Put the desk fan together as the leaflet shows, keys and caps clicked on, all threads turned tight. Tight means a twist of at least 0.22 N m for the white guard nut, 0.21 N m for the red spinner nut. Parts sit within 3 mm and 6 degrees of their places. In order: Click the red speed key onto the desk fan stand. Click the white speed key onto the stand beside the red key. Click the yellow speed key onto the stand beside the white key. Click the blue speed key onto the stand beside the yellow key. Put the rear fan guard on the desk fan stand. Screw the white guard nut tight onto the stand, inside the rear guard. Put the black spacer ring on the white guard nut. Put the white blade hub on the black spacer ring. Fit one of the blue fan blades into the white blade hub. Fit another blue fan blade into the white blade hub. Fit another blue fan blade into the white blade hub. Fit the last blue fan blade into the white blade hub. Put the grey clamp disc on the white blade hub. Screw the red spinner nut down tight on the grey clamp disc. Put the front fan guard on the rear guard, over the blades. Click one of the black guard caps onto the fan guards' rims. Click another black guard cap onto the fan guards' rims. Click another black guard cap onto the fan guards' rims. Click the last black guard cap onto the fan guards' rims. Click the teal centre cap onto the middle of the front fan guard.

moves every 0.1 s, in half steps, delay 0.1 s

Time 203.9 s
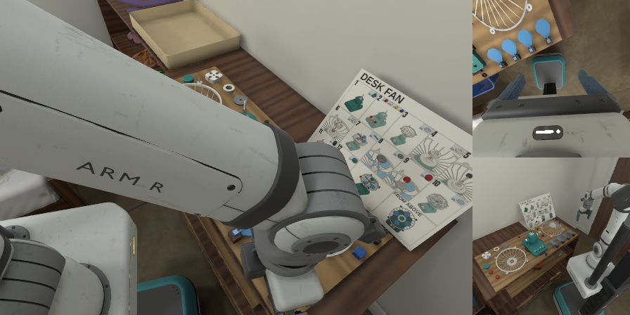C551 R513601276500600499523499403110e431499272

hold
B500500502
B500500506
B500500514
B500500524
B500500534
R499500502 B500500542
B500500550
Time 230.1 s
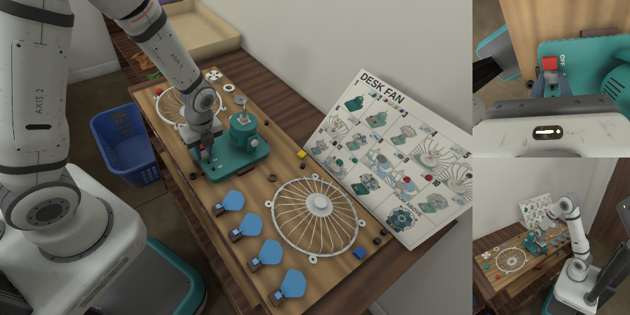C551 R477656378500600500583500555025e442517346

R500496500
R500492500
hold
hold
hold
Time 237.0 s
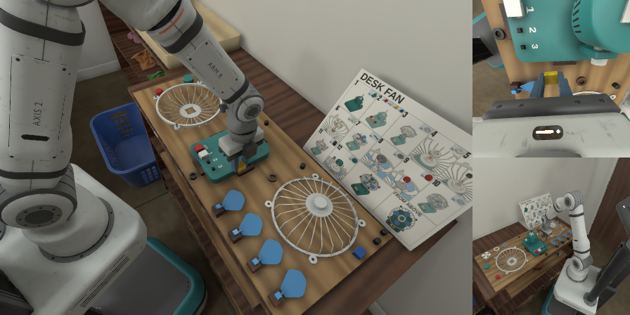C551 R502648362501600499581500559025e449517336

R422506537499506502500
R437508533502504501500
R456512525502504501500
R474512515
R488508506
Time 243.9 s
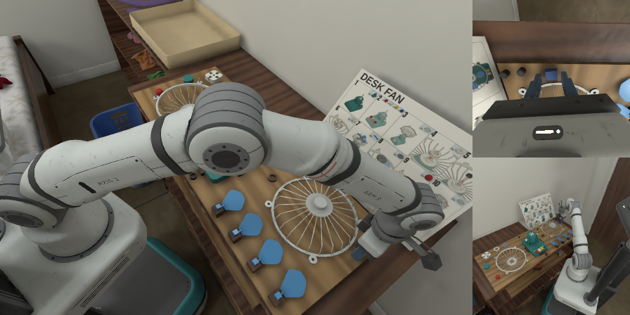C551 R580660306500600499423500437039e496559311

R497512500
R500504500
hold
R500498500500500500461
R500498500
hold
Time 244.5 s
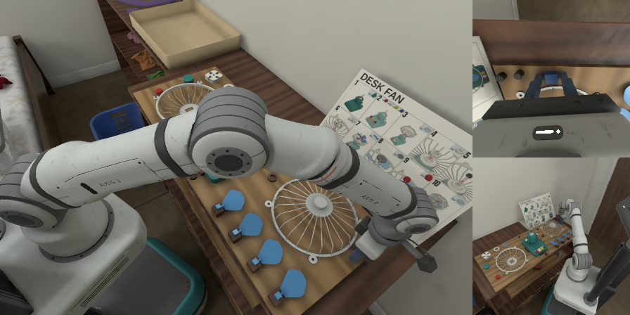C551 R580662306500600499423500436039e497561311

hold
hold
hold
hold
hold
R500470500
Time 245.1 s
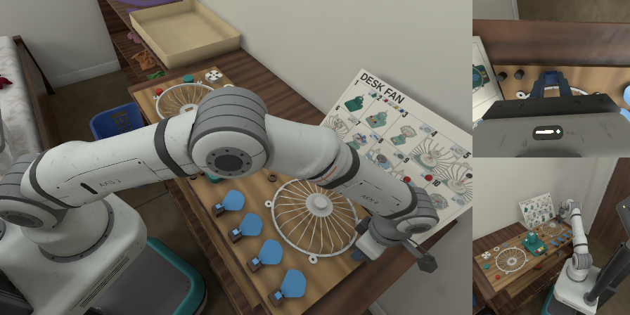C551 R580662306500600499423500436025e497561311

R500438500
R496424502
R488430506
R471442518
R451450531500502500500
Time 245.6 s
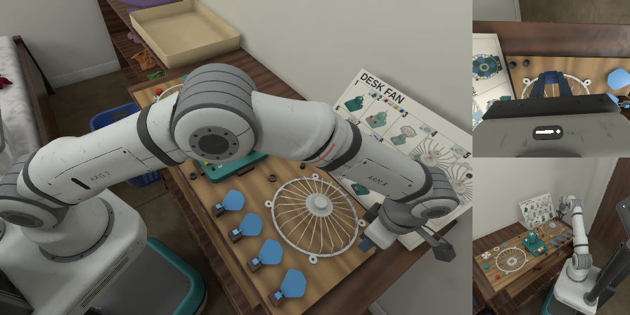C551 R578646307501600499423500436025e493553311

R430462543
R417474550499504502500
R411484555
R409492557502502501500
R409498557502504501500
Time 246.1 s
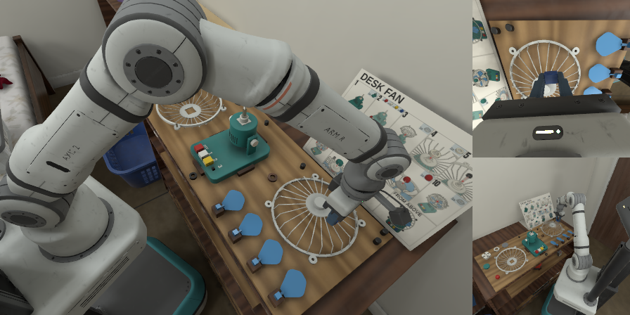C551 R557639320501600499421500438025e478535317

R411500555
R411504555
R409506557502504501500
R409508557
R411512555500504500500
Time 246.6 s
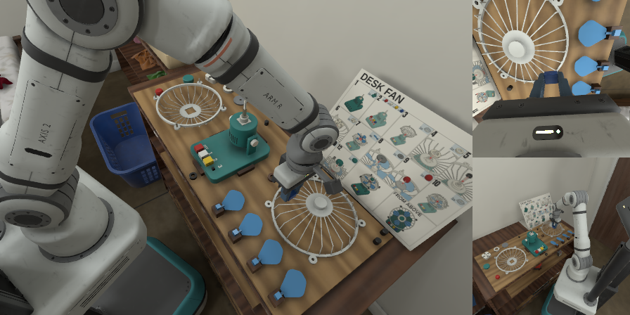C551 R533640336501600500419500441025e463523324

R411514555
R411514555502502501500
R411514555502504501500
R411516555
R411518555500502503500
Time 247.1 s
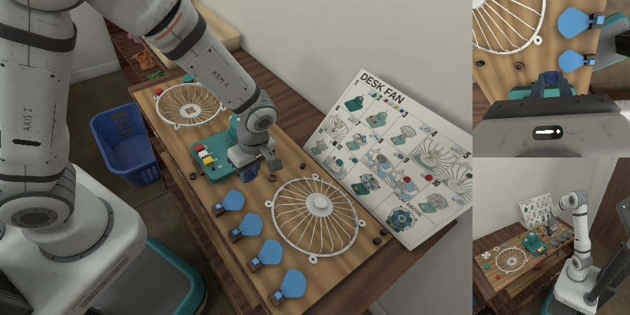C551 R508644351501600500418501443025e450517329

R415520553500502503500
R424520548500504500500
R434518541
R455516529
R475516516502500501500
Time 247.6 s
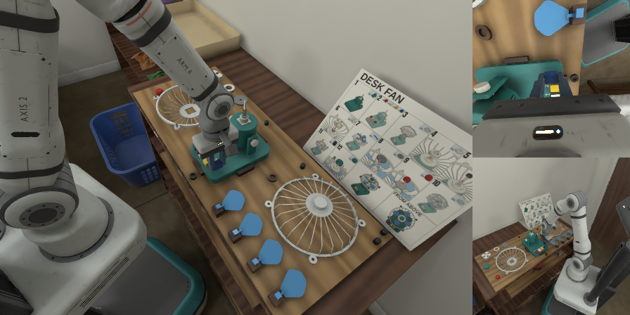C551 R486649365501600499417501445025e441514337

R488510506
R496504502
hold
hold
R500504500
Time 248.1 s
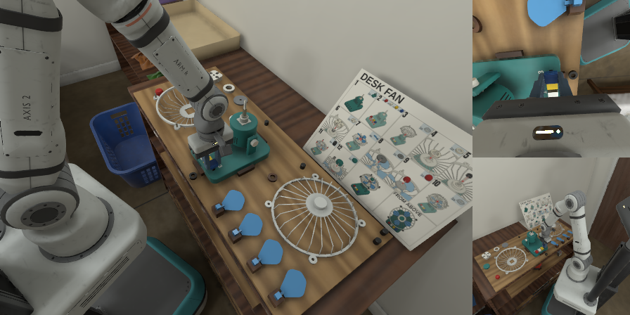C551 R485651366501600500417500445025e442515337

R500510500
R500512500
R500512500
R500514500
R500516500
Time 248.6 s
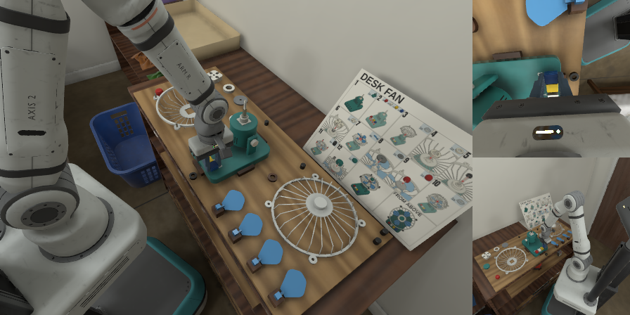C551 R485654366500600500417500445025e444516339

R499516502
R500516500
hold
hold
R499506502
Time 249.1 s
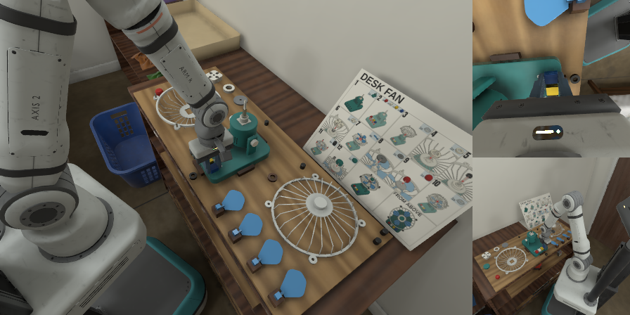C551 R485656365501600500417500445025e446517340

R499500502
R499496502
R499494502
R499492502
hold
hold
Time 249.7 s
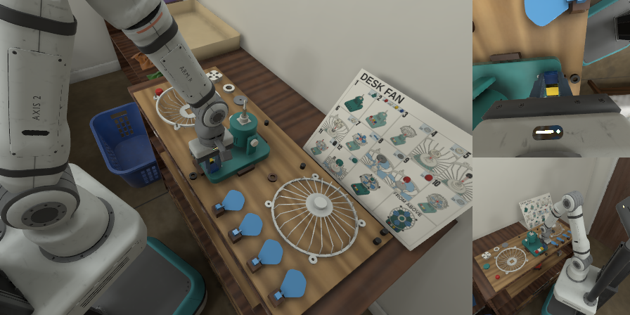C551 R485656365501600500417500445025e445517340

hold
R499496502
R499500502500500500511
hold
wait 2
R501496498
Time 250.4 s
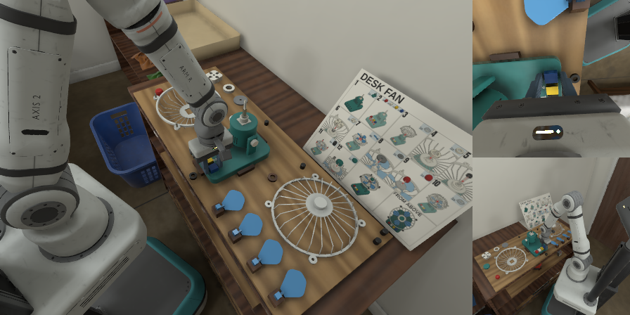C551 R485656366501600500417500445036e445517340

R500478500
R499462502500498500486
R497466510500488500500
R496478525500476500500
R493486542500462500500
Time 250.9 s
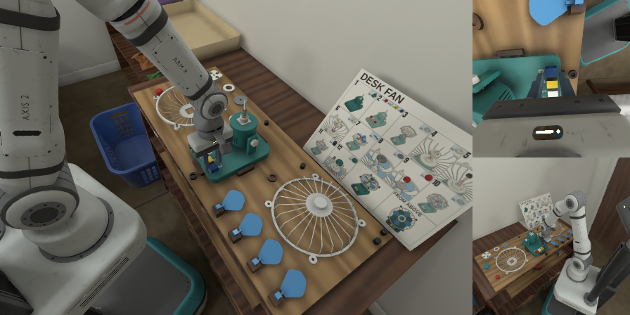C551 R485650366501600500419501442028e441514337

R488490556500448500500
R486494562500440500500
R488496566499438502500
R487498568500436503500
R487500568502436501500
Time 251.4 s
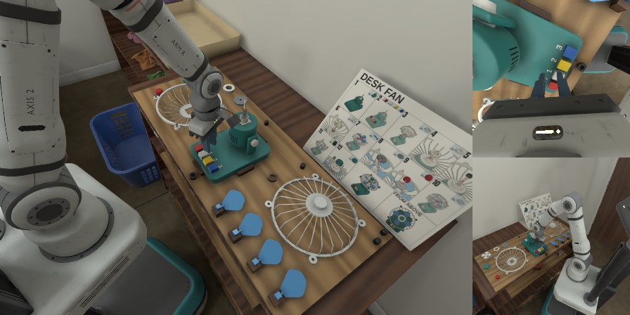C551 R482647383501600499461499408022e439516345

R487500568503436500500
R485500566500436500500
R487500568500436500500
R488502566502438501500
R488504559502444501500
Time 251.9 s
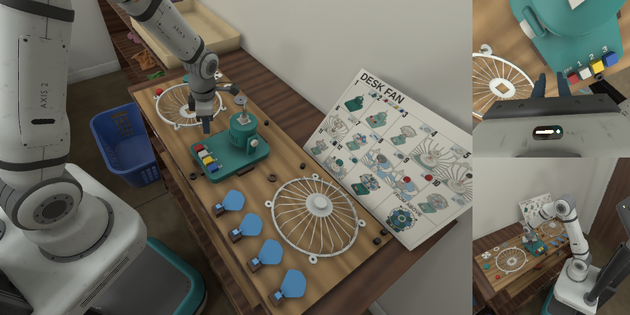C551 R478647400501600499516499401022e439519353

R489504552500452500500
R491504541500462500500
R494506528500474500500
R498504513502486501500
hold
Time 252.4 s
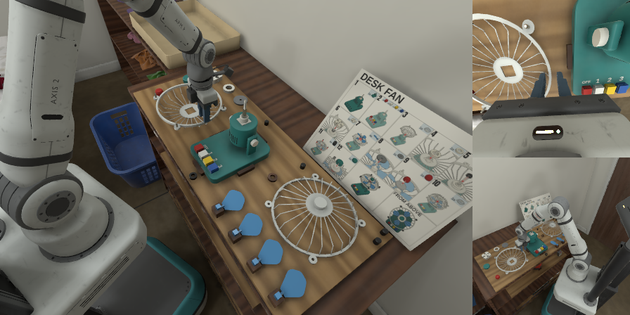C551 R475648413501600499554499416022e439523360

hold
hold
R500518500
R498534499
R500534500
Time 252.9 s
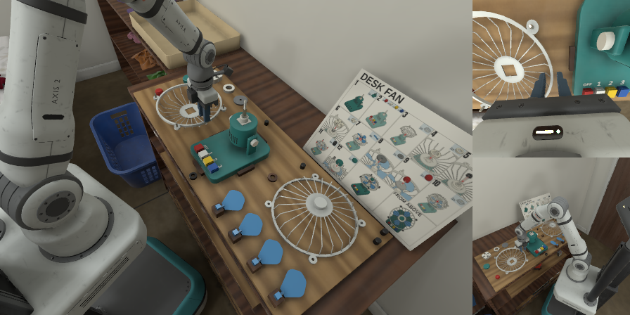C551 R475650413500600500556500417022e440523361

R500524500
hold
hold
R500500500
R500500500500500500478
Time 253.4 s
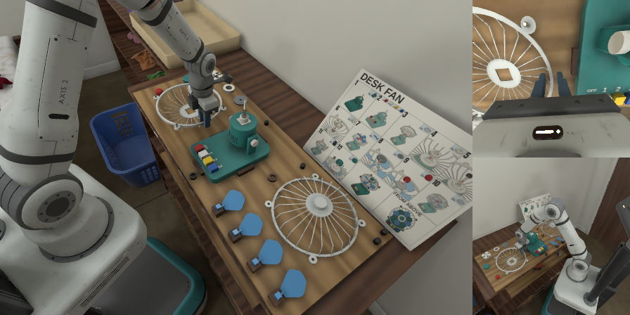C551 R475656413500600500556500417022e441526364

R500500500
hold
hold
hold
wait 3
R500484500
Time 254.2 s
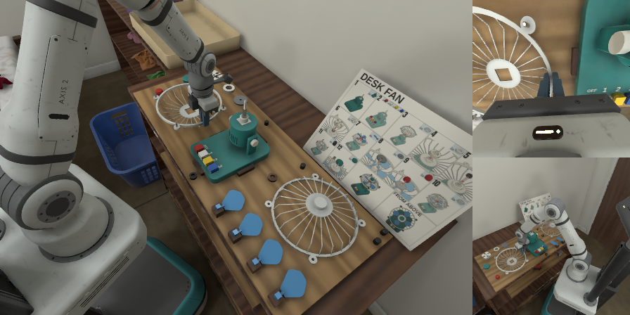C551 R475656413500600500556500417006e442526364

R500466500
R500448500
R498442499
R500452500
R500468500
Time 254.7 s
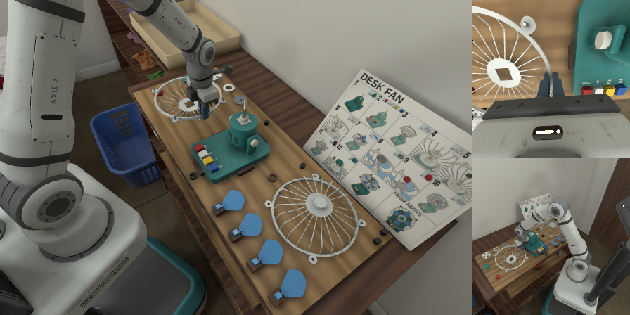C551 R475646413500600500556499417006e438522359

R500486500
hold
hold
R502470501
R504438501502496501500
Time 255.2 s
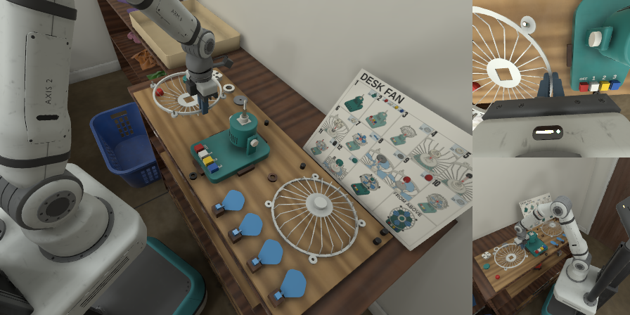C551 R475642413500600500556499417006e437520357

R514414498503488500500
R528408496500478500500
R542410497500466500500
R555414497500456500500
R566422495500448500500
